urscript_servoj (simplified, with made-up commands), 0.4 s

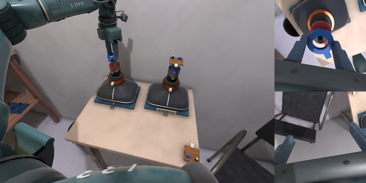R joints -14 139 35 88 137 -101 24, 397 -316 473, 0 0 -100, 0 100 0, 110. L joints 110 46 -106 72 -77 93 -7, 548 340 262, 0 1 -100, -51 -86 -1, 50. Torso joints 327. Base. Head 23 44. Camera 105 32 539, 66 28 -69, 39 -92 0
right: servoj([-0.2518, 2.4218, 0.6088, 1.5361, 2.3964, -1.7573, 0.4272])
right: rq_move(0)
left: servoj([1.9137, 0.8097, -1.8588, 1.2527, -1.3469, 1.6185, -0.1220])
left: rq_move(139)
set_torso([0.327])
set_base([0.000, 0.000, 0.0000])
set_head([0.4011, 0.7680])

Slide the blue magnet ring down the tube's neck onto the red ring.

left: servoj([1.9048, 0.8144, -1.8606, 1.2632, -1.3512, 1.6062, -0.1159])
left: rq_move(161)
